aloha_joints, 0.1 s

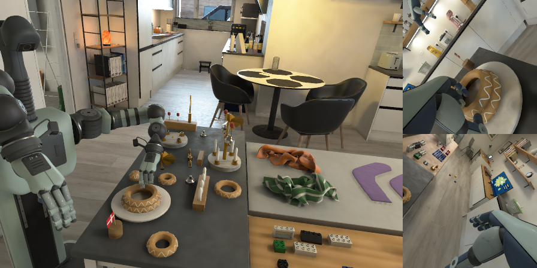R joints 151 27 59 87 71 -22 -32, 532 -178 245, 0 0 -100, 100 0 0, 81, tips 13 -10 103, 18 89 104, 3 90 105, -11 90 102. L joints 79 75 122 128 62 -15 -90, 406 191 42, 7 -13 -99, -46 87 -15, 25, tips 13 -13 91, 13 -65 92, 5 -36 61, -8 -35 54. Torso joints 567. Base. Camera 990 -383 616, -49 77 -41, 83 56 6
[1.376, 1.304, 2.138, 2.235, 1.091, -0.270, -1.576, 0.30, 0.013, -0.013, 0.091, 0.013, -0.065, 0.092, 0.005, -0.036, 0.061, -0.008, -0.035, 0.054, 2.640, 0.475, 1.021, 1.526, 1.241, -0.388, -0.559, 1.00, 0.013, -0.010, 0.103, 0.018, 0.089, 0.104, 0.003, 0.090, 0.105, -0.011, 0.090, 0.102, 0.567, 0.000, 0.000, 0.000]

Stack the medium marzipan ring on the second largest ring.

[1.454, 1.282, 2.160, 2.257, 1.155, -0.251, -1.448, 0.31, 0.013, -0.013, 0.091, 0.013, -0.065, 0.092, 0.005, -0.036, 0.062, -0.008, -0.034, 0.055, 2.640, 0.475, 1.021, 1.526, 1.241, -0.388, -0.559, 1.00, 0.013, -0.010, 0.103, 0.018, 0.089, 0.104, 0.003, 0.090, 0.105, -0.011, 0.090, 0.102, 0.567, 0.000, 0.000, 0.000]
